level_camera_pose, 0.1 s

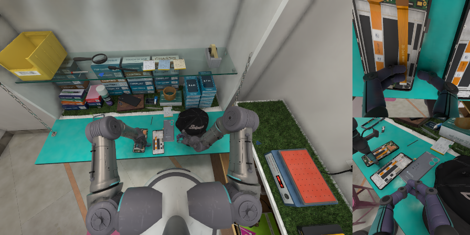R 12 679 280, -60 65 47, 62 1 78, 0, tips 0 -4 95, 8 -1 96, -8 -1 96. L -197 777 258, 0 100 -1, 100 0 4, 15, tips 0 14 84, 8 -13 84, -8 -13 84. Camera 1527, 0 86 52, 100 0 0
R503670320440565547562501578000t500500500i500500500m500500500 L451694314500600499600500504015t500500500i500500500m500500500

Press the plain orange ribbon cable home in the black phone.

Rt500501499i500499499m500498499 L450695314500600499600500499015
